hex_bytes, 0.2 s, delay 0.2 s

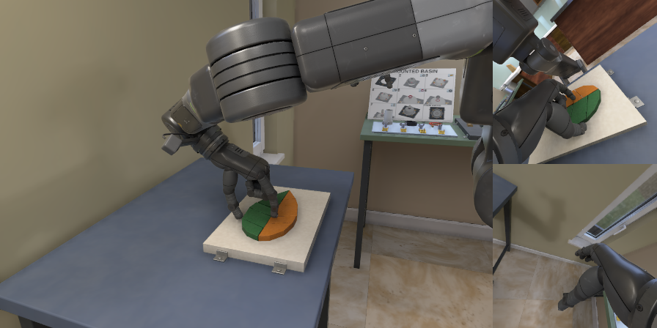R 400 132 1132, 0 100 0, -76 0 65, 96, tips 15 -12 123, 21 106 124, 4 106 125, -13 107 122, -28 104 102. L 7 302 588, 17 98 -6, -94 18 31, 37, tips 15 -12 124, 15 -84 126, 6 -44 64, -10 -42 57, -22 -41 52. Camera 1201, -1 33 94, 100 3 0

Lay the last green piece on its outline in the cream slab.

8008008008008008000008008008008008008008008008008008008008008008007FF7F87CE8008008008688008008008008178038007FE818801808813800800800
